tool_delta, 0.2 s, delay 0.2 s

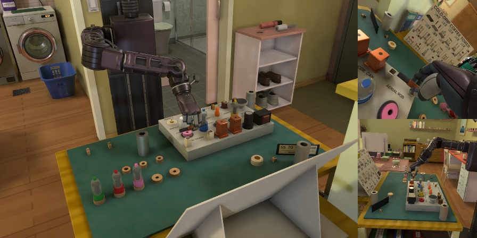R 30 519 877, 0 100 0, 45 0 -89, 10, tips 13 27 104, 20 49 105, 4 50 105, -8 36 47, -18 35 43. Base. Camera 640, -2 49 87, 100 4 0

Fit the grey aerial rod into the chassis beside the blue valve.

R518512516499500500490t501510497i499495498m501495498r500500500l500500500 B500500500
